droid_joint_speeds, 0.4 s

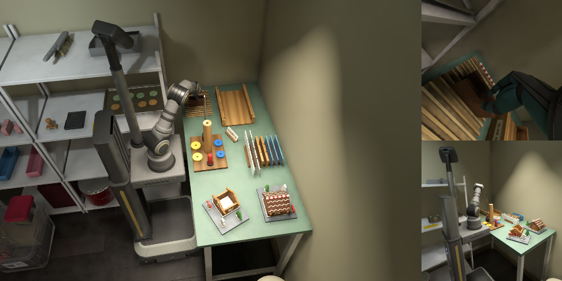R joints -32 33 30 101 -19 10 -23, 317 463 943, 23 3 -97, 2 100 3, 7, tips 13 25 105, 13 53 105, 5 37 62. Torso joints 571. Base. Camera 176 -985 2243, 10 64 -77, 99 -17 -1

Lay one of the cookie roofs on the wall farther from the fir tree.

[-0.03, 0.04, -0.03, 0.00, -0.02, -0.04, 0.00, 0.92, 0.000, 0.000, 0.000, 0.000, 0.000, 0.000, 0.000, 0.000, 0.000, 0.000, 0.000, 0.000, 0.000]
